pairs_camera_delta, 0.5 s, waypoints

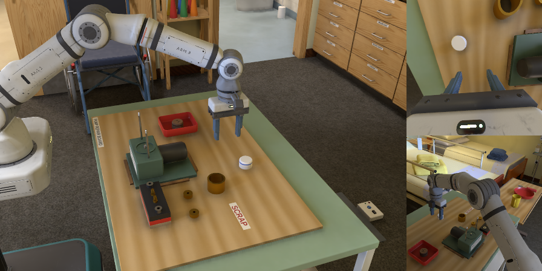R 73 -5 1223, -1 84 54, -95 16 -27, 58. Base. Camera 746, 0 -84 -54

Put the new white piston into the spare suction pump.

position x=+54 y=+59 z=-27 rotation rx=+0.3 ry=+0.2 rz=-0.2
